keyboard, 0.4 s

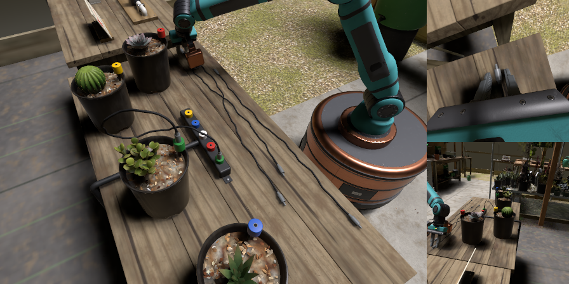R -154 667 1093, -17 91 38, 92 0 40, 28. Camera 685, -1 78 63, 100 1 0

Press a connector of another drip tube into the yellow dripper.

> f1 x28
